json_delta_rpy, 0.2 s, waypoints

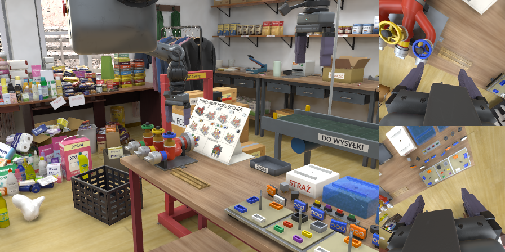R 529 -78 532, 0 0 -100, 0 -100 0, 94. L 338 547 240, 0 1 -100, 56 -83 0, 87. Base. Camera -109 -877 606, 32 91 -25, 94 -34 -2

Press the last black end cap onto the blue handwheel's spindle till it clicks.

{"right": {"position": {"x": -0.2, "y": 0.2, "z": -0.2}}, "left": {"position": {"x": 4.7, "y": -14.9, "z": 4.0}, "rotation": {"roll": -0.2, "pitch": 0.0, "yaw": 0.0}, "grip": 0.99}, "base": {"forward": 0.0, "left": 0.1, "turn_left": 0.0}}
